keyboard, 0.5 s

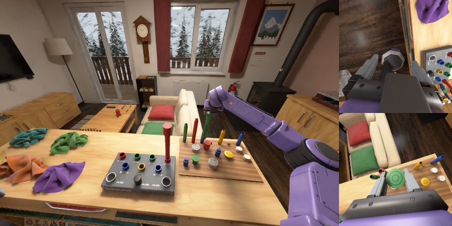R 251 376 591, 14 80 59, 97 0 -22, 46. L -534 381 110, 0 100 0, 48 0 88, 94. Base. Camera 712, 0 54 84, 100 0 0

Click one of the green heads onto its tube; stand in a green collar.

R> a115 r5 s20 q5 x10
